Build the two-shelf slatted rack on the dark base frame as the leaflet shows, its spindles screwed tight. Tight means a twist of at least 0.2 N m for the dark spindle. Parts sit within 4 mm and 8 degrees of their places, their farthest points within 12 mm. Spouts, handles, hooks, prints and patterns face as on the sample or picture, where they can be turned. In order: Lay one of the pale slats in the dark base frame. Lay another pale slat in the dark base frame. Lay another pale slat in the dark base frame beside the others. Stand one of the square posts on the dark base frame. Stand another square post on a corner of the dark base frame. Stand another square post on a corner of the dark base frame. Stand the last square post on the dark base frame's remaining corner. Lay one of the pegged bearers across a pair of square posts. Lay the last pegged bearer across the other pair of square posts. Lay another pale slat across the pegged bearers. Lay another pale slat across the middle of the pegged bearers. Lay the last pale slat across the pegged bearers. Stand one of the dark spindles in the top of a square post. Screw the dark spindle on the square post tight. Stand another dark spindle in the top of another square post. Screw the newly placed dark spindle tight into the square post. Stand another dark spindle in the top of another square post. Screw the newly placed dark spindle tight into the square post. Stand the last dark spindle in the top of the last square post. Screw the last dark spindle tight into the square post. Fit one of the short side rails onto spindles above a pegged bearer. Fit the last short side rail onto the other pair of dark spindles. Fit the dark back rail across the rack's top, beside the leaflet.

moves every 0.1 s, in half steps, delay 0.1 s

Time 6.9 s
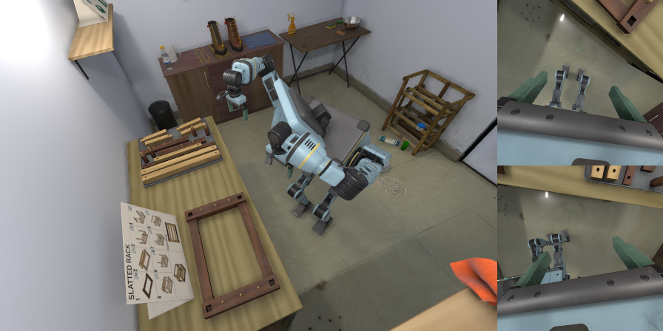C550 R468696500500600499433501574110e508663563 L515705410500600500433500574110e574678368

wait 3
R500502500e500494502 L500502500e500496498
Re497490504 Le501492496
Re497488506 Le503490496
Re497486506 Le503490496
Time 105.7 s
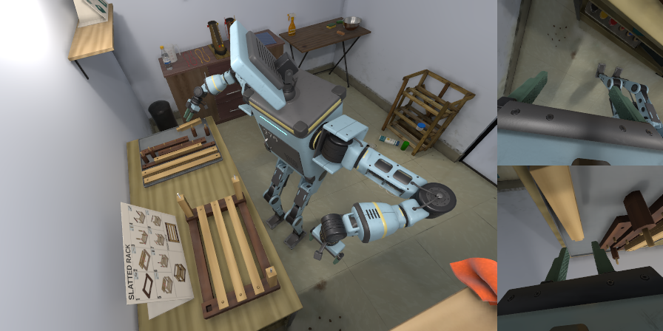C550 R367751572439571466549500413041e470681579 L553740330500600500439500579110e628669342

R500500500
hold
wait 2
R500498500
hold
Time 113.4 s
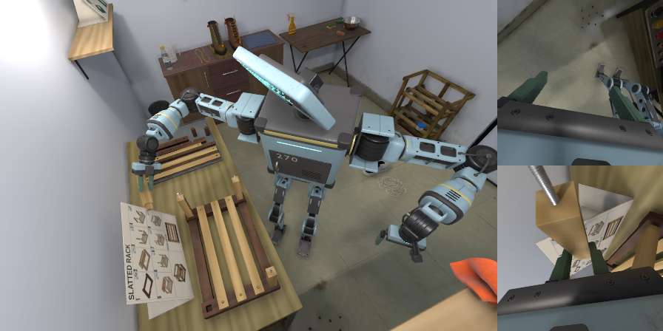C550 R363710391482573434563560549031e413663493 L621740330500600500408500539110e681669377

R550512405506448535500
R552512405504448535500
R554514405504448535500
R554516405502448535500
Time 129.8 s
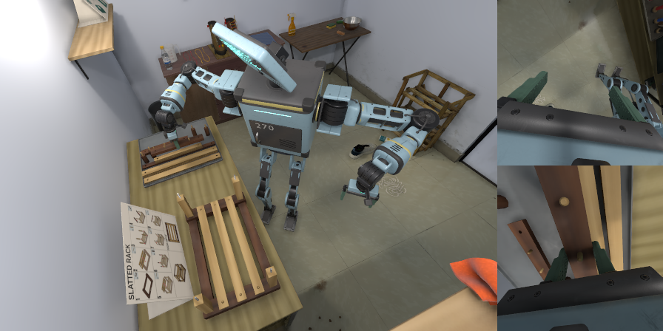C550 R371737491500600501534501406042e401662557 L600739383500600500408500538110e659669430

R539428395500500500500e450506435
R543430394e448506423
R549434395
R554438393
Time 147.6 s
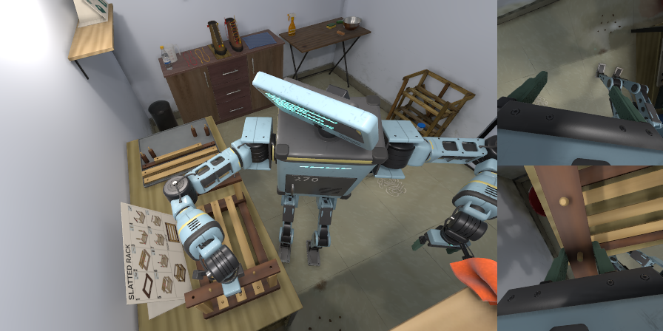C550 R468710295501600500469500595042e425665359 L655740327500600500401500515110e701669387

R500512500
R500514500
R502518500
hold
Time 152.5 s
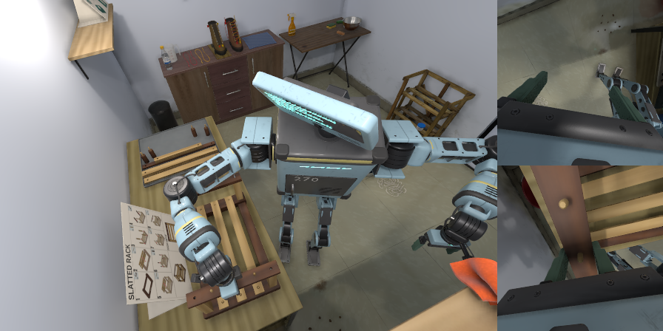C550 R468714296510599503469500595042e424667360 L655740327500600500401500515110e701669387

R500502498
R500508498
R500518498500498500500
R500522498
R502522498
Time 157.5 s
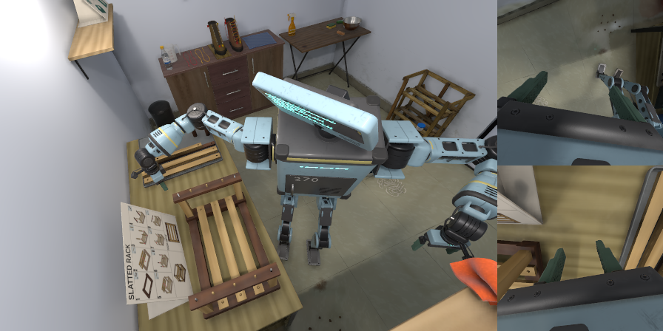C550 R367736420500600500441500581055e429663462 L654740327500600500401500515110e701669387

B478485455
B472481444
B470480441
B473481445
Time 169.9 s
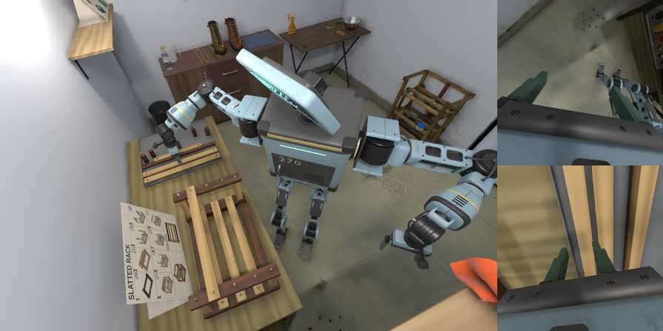C550 R373752474500600500462500593043e434665509 L623740325500600500408500539110e683669372

R497556504
R500528500
R500508500500500502500
hold
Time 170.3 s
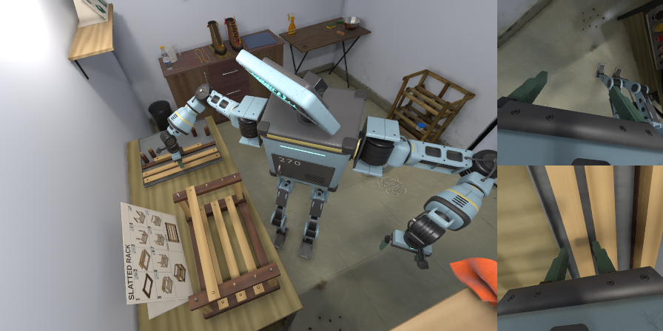C550 R373759475500600500464500593043e432667507 L623740325500600500408500539110e683669372

hold
R500512498
R502524498
R502532498
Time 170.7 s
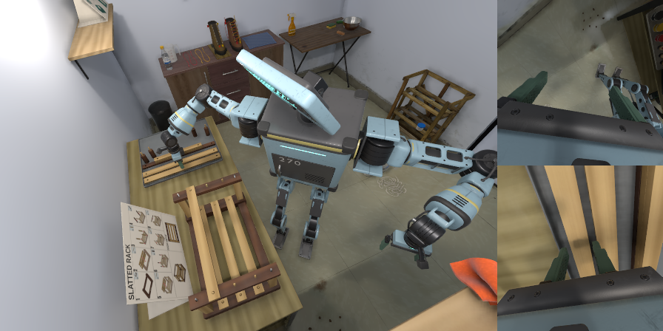C550 R373761474499600500464499593043e432667506 L623740325500600500408500539110e683669372

R500532500
R500526500
R500518500
R500510500
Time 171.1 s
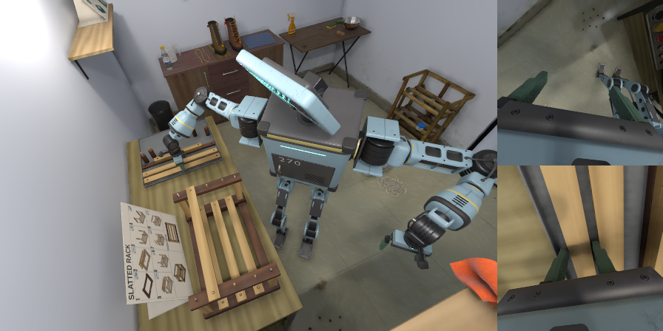C550 R373768474499600501464499593043e429669504 L623740325500600500408500539110e683669372

hold
hold
R500500500500500500460
R500500500500500500460
R500500500500500500460
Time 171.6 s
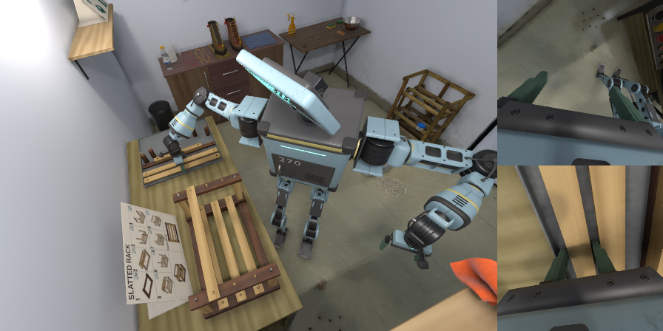C550 R373768474499600501464499593042e429669504 L623740325500600500408500539110e683669372

R500500500500500500490
R500500500500500500490
R500500500500500500490
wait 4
R500468500
R500432498e524484524
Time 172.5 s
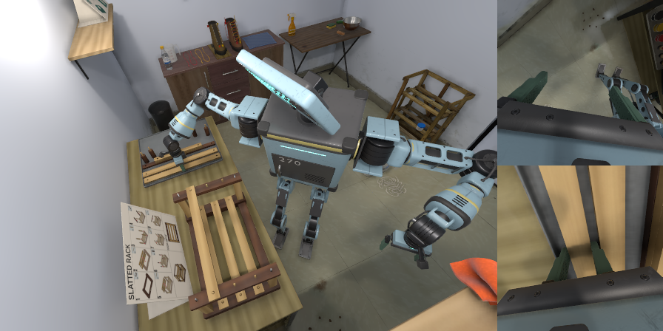C550 R373768474500600501464499593038e429669504 L623740325500600500408500539110e683669372

R505400495500496500500e532476529
R506380485500490500500e528468525
R512378463500478500500e520468515
R520384440500464500500e507474505
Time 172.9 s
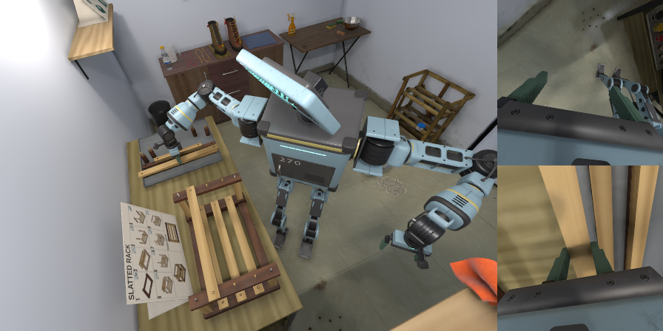C550 R374745472499600500459499591038e435664509 L623740325500600500408500539110e683669372

R527402419500450500500e495482495
R532418404500442500500e482488485
R537428395500440500500e468494473
R540432391500440498500e461498465
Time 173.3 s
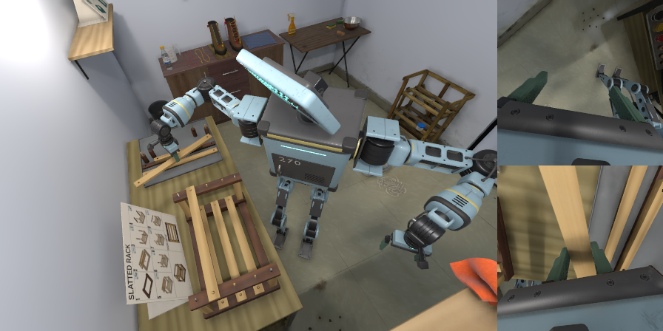C550 R380725453499600500428499569038e434659509 L623740325500600500408500539110e683669372

R544438392500442498500e456502458
R548442392500444500500e453508452
R550442393500448500500
R554446391500452500500
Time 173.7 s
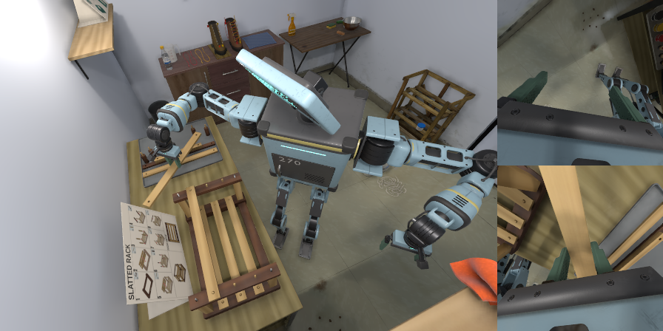C550 R390711429499600501405499532038e425660500 L623739325500600500408500539110e683669372

R558450390500454500500
R562452392498458500500
R566456393498464500500
R568460393500468500500
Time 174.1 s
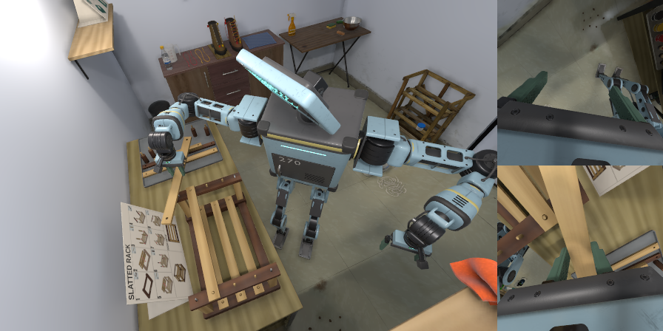C550 R403700406500600500400500499038e413661483 L623740325500600500408500539110e683669372

R572466394500470500500
R576468395500474500500
R579472397500478500500e482496372
R581476400498482500500
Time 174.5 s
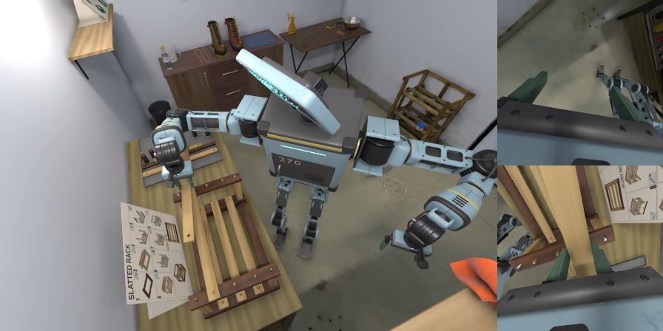C550 R419693382500600501403500478038e404663457 L623740325500600500408500539110e683669372

R585480400498488500500
R589488403500492500500e514482377
R588502405498494500500e522466390
R585522410498496500500e528474401
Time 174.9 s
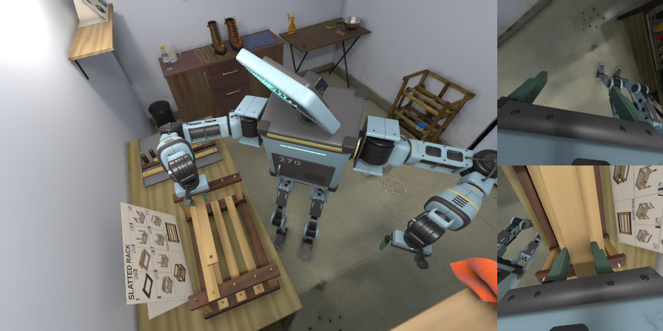C550 R437690361500600501405500469038e405660429 L623740325500600500408500539110e683669372

R565554434500498498500e524502427
R542576456
R518578479
R505556493498500498500
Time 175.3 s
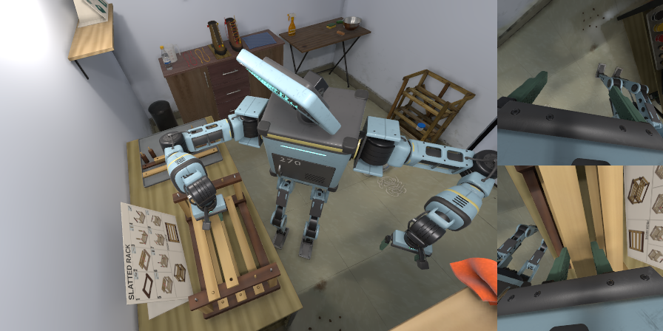C550 R450703347500600501405501468038e410659412 L623740325500600500408500539110e683669372

R500530500
hold
hold
hold
R500504500
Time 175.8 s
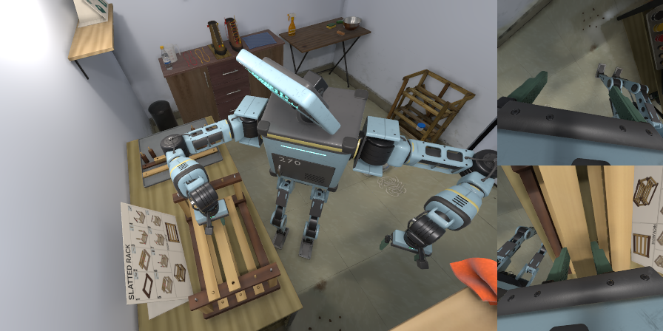C550 R450708347501600501405501468038e410663412 L623740325500600500408500539110e683669372

R502510500
R502512500
R500514500
R500520502
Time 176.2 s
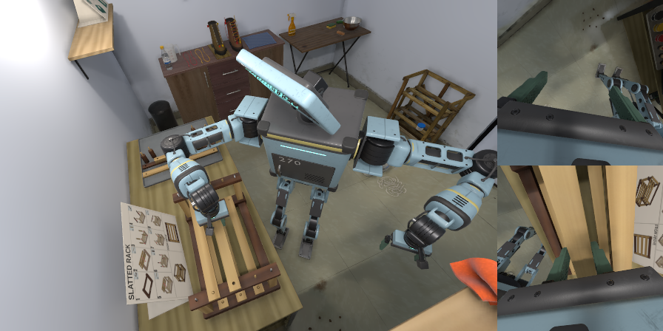C550 R450710347501600500405501468038e410664412 L623740325500600500408500539110e683669372

R500526502
R500530500
R500526498
R500522500
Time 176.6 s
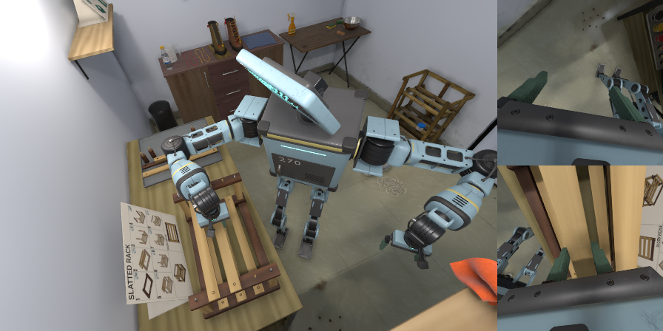C550 R450714347501600500405501468038e410666412 L623740325500600500408500539110e683669372

hold
R500516500
R500510500
R500508500
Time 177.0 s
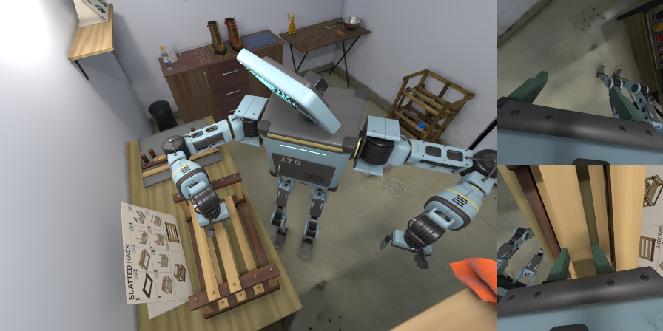C550 R450714347501600500405501468038e409666412 L624740325500600500408500539110e683669372

hold
hold
R500506500500500500510
R500502500500500500517
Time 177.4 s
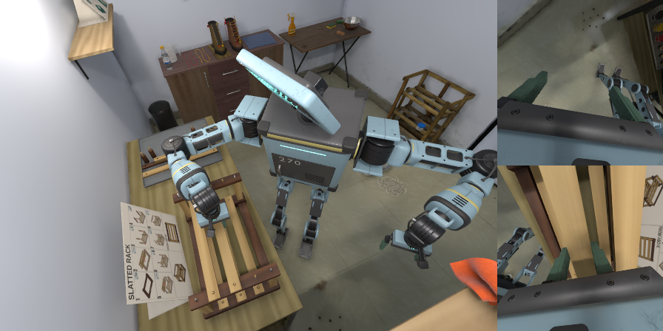C550 R450714347501600500405501468038e409666412 L623740325500600500408500539110e683669372

hold
hold
hold
R500494500
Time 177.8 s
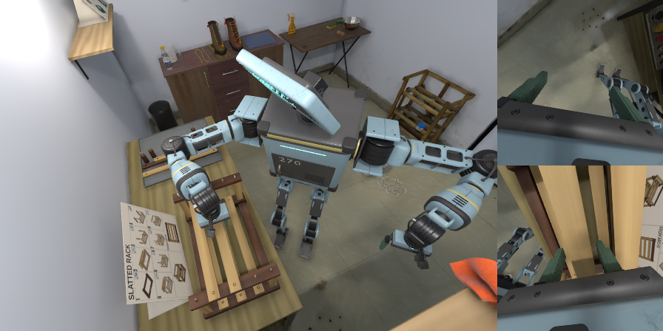C550 R450714347501600500405501468055e409666413 L623739325500600500408500539110e683669372

R500468500
R497440504e500468502
R483426518
R466430537500502500500
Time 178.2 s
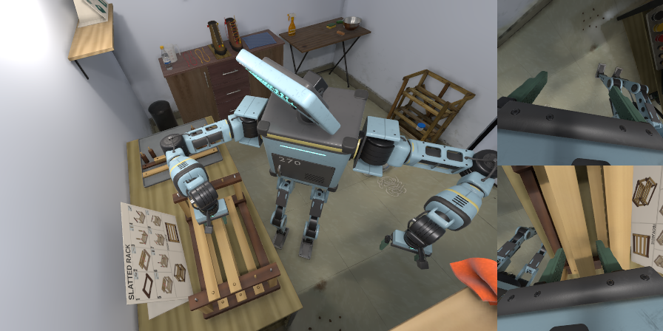C550 R449703349501600499405501468055e409661414 L623739325500600500408500539110e683669372

R441460565
R421490587502504500500
R413508597502504500500
R413512599500506500500
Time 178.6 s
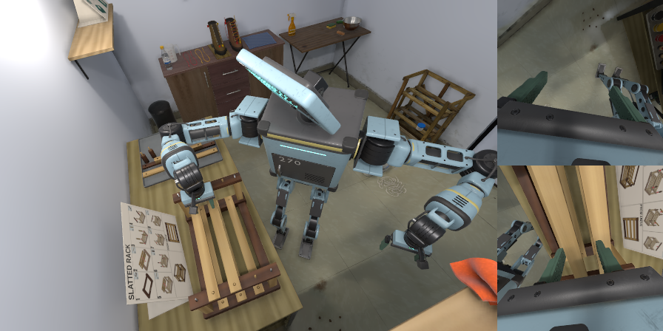C550 R436698363501600500405501470055e405660428 L623740325500600500408500539110e683669372

R415518600500510500500
R417520602502512500500
R421524603502516498500
R423526603500520500500
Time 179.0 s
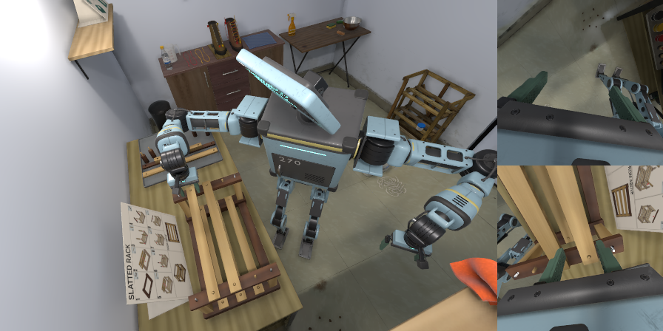C550 R418702385501600500403501478055e404663456 L623740325500600500408500539110e683669372

R426530606500524500500
R430534606502526500500e542506604
R432538605502530500500
R434540605500532500500
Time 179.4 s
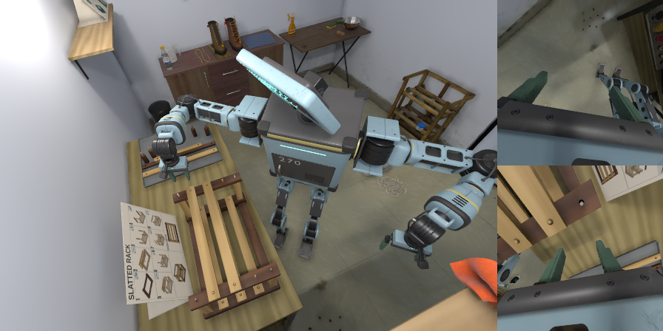C550 R402709408501600500400501496055e412663482 L623740325500600500408500539110e683669372

R438544608500536500500
R442548608502540500500
R444550608502544500500e548500556
R446552609500546500500e545504548
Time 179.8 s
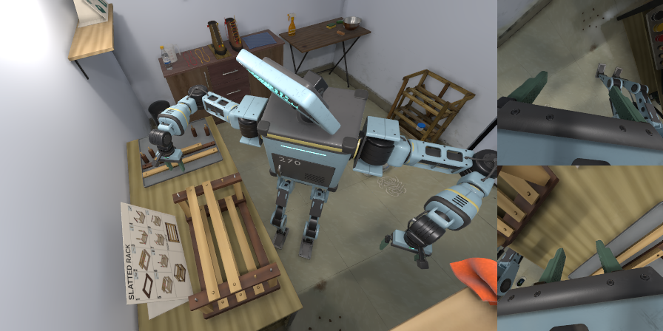C550 R389719432501600500403501524055e424662498 L623740325500600500408500539110e683669372

R448556607500548502500e540504539
R452560608502550502500e535504532
R457560606500554500500e528506525
R458562607500556500500e523508520
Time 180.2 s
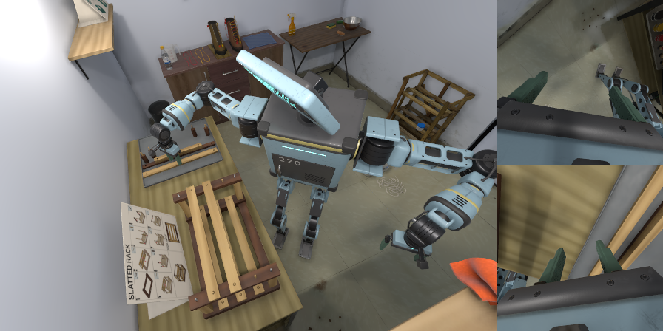C550 R378731456500600500419500558055e433663507 L623740325500600500408500539110e683669372

R460564607500558500500e514512512
R463568603502556500500e511518508
R470574586502548502500
R475578565502538502500
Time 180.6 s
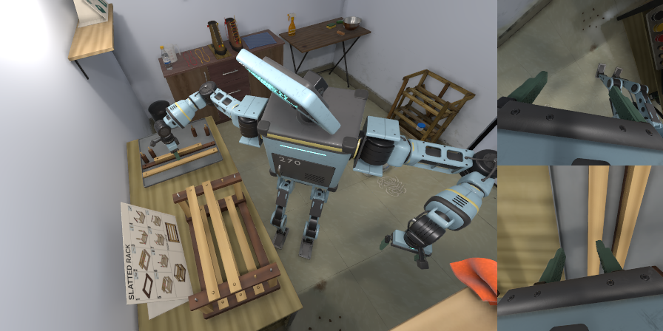C550 R370746479501600500450500587055e436666510 L623740325500600500408500539110e683669372

R486568538502524502500
R494552513
R500526502500502500500
R500508500
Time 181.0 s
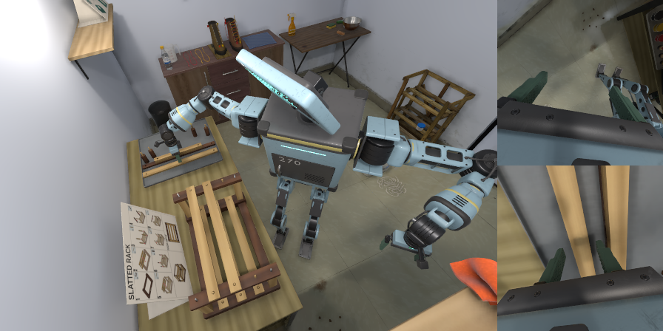C550 R367759487500600500463499593055e434671508 L623740325500600500408500539110e683669372

R500500500
hold
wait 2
R500512498500500500497
R500526498500500500497
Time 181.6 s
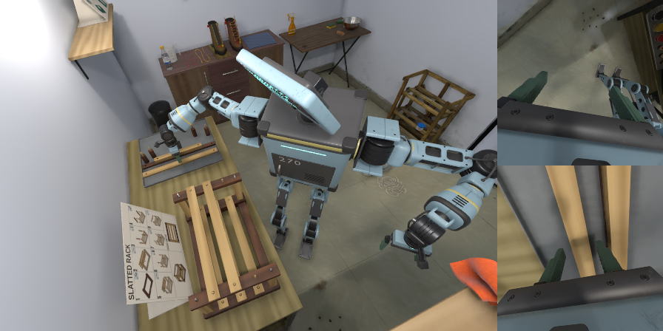C550 R367759487500600500463500593055e434671508 L623740325500600500408500539110e683669372

R500532498
R500532500500500500493
R500528500
R500518500
